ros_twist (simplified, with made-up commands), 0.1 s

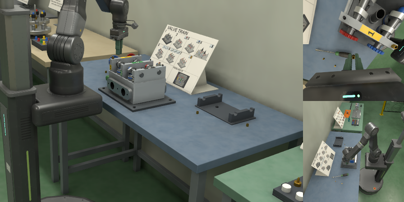R 421 160 176, 0 0 -100, -86 -52 0, 9. Base. Camera -646 -1530 695, 57 74 -36, 81 -59 5

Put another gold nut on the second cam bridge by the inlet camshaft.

twist: {linear: {x: -0.078, y: -0.037, z: 0.085}, angular: {x: 0.01, y: -0.02, z: 1.62}}
gripper: {position: 0.006}
cmd_vel: {linear: {x: 0.000, y: 0.000}, angular: {z: 0.00}}
